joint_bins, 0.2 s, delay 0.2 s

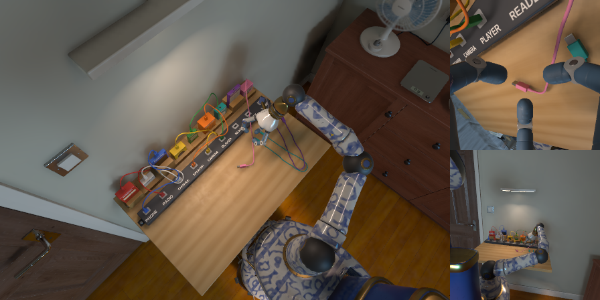R joints 81 77 109 85 127 -90 -12, 510 -190 85, 23 47 -85, -85 -32 -41, 40, tips 0 -28 133, 24 14 133, -24 14 133. Torso joints 398. Base. Camera 271 229 1052, 26 -29 -92, -73 -68 0

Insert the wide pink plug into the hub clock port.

123 144 136 137 125 114 73 72 128 128 128 128 128 128 128 128 128 128 128 128 128
